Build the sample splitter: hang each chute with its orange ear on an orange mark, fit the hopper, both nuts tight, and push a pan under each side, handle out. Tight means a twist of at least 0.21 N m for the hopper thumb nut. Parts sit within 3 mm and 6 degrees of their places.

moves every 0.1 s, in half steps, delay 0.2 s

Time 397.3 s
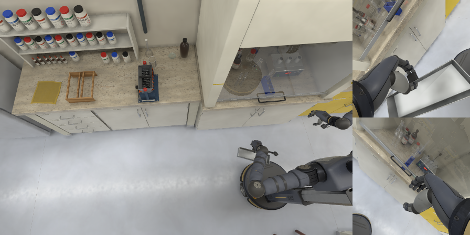C570 R747844369500600500471500596048t514515624i521579626m504578625r488579622l472581609e828814378 L656896324496598480477480405024t515474624i523435626m507435625r490457556l478458551e617810250

B500500583
L501498497 B500500585
B500500586
B500500586
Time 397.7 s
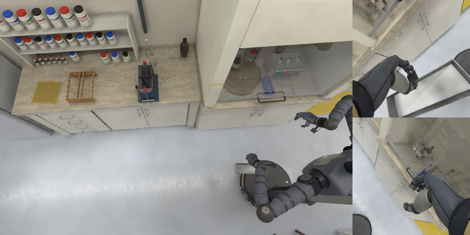C570 R722844364500600500449500586048t514515624i521579626m504578625r488579622l472581609e799814392 L645896298500598480501480402024t515474624i523435626m507435625r490457556l478458551e625810218

B500500585
L502498499498500501500 B499500585
B499500583
B500500581
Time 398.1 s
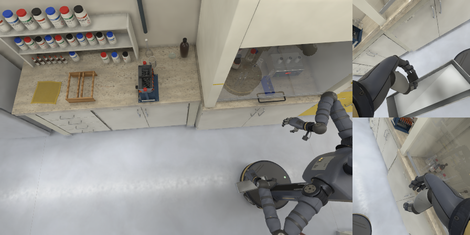C570 R699844352500600500429500570048t514515624i521579626m504578625r488579622l472581609e766814399 L641896269506598480525480405024t515474624i523435626m507435625r490457556l478458551e642810186

B501500578
B500500575
L499498503 B500500570
B500500566
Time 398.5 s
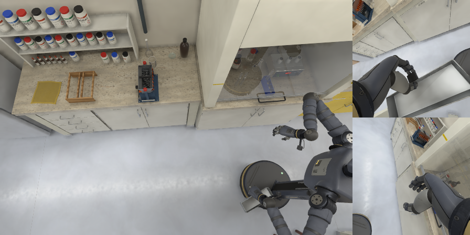C570 R680844336500600500414500551048t514515624i521579626m504578625r488579622l472581609e735814398 L644896241510598482547479414024t515474624i523435626m507435625r490457556l478458551e665810161

B500500561
R503500501 B500500555
B500500549
B500500543
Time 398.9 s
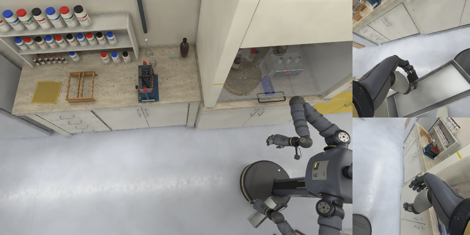C570 R669844320500600500406500534048t514515624i521579626m504578625r488579622l472581609e709814391 L651896221513598484563479425024t515474624i523435626m507435625r490457556l478458551e688810145

B500500537
L501498502 B500500530
R501500502 B500500523
L499498503t503477493i499513496m499511496 B500500515
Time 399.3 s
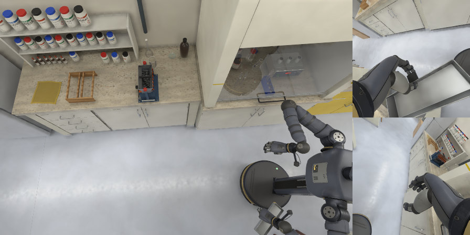C570 R663844309500600500403500522048t514515624i521579626m504578625r488579622l472581609e693814384 L657896208515598486571479433024t515474624i523435626m507435625r490457556l478458551e705810137

R502500504 B500500508
hold
hold
L501498502
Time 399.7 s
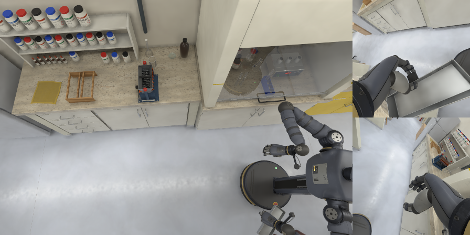C570 R661844306500600500402500518048t514515624i521579626m504578625r488579622l472581609e688814380 L660896204516598486574479436024t515474624i524435626m506435625r490457556l478458551e711811135

hold
hold
hold
B502500500
B505500500
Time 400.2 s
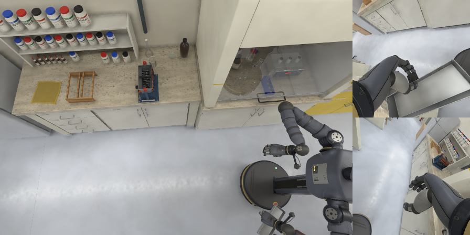C570 R661844306500600500402500518048t514515624i521579626m504578625r488579622l472581609e688814381 L660896204515598486574479436024t515474624i524435626m506435625r490457556l478458551e711811135

B510500500
B514500500
B518500500
B522500500
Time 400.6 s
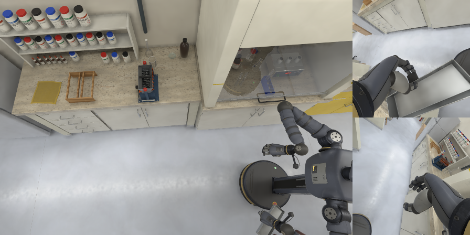C570 R659844306500600500402500518048t514515624i521579626m504578625r488579622l472581609e686814381 L657896205515598486574480436024t515474624i524435626m506435625r490457556l478458551e709811135

B526500500
B529500500
B533500501
B537500501
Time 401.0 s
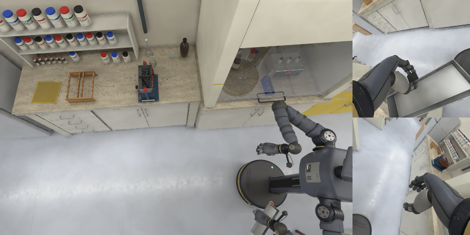C570 R649844308500600500402500518048t514515624i521579626m504578625r488579622l472581609e677814383 L648896207515598486574479436024t515474624i524435626m506435625r490457556l478458551e700811137

B541500500
B544500500
B547500500
B550500501
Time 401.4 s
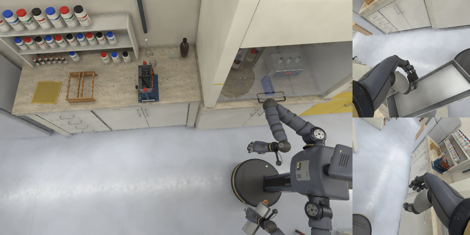C570 R633844311500600500402500518048t514515624i521579626m504578625r488579622l472581609e661814385 L632896210515598486574479436024t515474624i524435626m506435625r490457556l478458551e685811140

B553500501
B556500501
B559500500
B562500500
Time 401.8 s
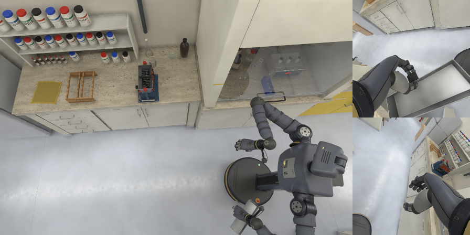C570 R612844315500600500402500518048t514515624i521579626m504578625r488579622l472581609e640814389 L610896214515598486574479436024t515474624i524435626m506435625r490457556l478458551e665811144

B564500500
B566500501
B568500501
B570500501
